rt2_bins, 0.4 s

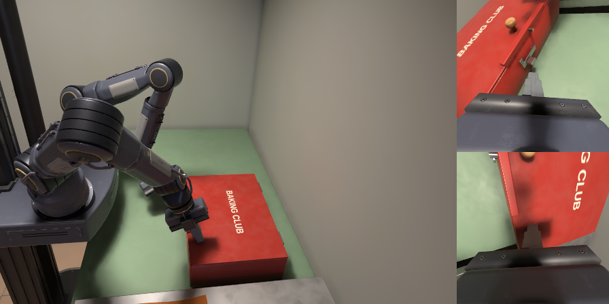R 438 -249 113, 38 0 -93, 93 1 38, 0. L 361 -40 61, 50 -64 -58, -86 -38 -34, 0. Base. Camera 356 -936 815, 18 84 -51, 98 -17 7

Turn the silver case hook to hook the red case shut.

0 128 128 126 128 128 128 255 129 126 127 127 127 127 255 128 128 128
